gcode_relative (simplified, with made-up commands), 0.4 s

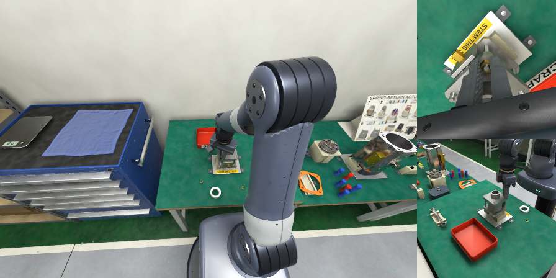R 424 64 140, 0 0 -100, 49 87 0, 12. Base. Head -3 50. Camera 18 149 753, 64 -3 -77, -5 -100 0

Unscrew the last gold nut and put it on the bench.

G91 G1 X0.0 Y0.3 Z0.2 A-0.1 B0.0 C23.7 S27.5
